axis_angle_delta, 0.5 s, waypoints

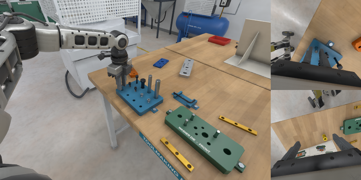R 280 -300 216, 1 -1 -100, 39 92 0, 110. L 515 335 52, 0 0 -100, 100 -7 0, 24. Base. Head 29 39. Camera 115 41 426, 68 38 -63, 48 -87 0

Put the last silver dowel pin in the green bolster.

right position: 0.0 0.0 0.0
left position: 0.0 0.0 -0.8; rotation: 0.43 -0.75 0.50 0.1
